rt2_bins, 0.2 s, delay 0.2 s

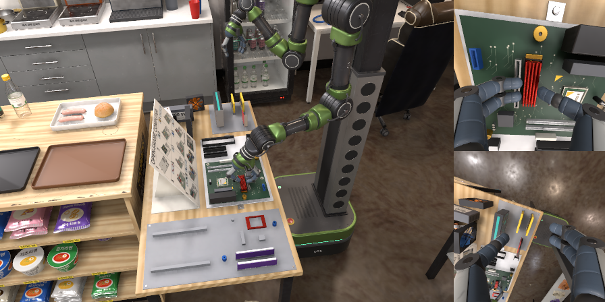R 391 -316 295, 0 0 -100, -91 -41 0, 65, tips 0 -42 145, 12 40 146, -12 40 146. L 444 334 31, 2 -1 -100, 100 2 2, 21, tips 0 19 128, 12 -18 130, -12 -18 130. Base. Camera 577 1327 1068, -6 -75 -65, -99 11 -4

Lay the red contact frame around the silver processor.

0 128 128 128 128 128 128 123 128 128 128 128 128 128 128 128 128 128 128 133 128 128 128 206 128 128 128 128 128 128 128 128 128 128 128 128
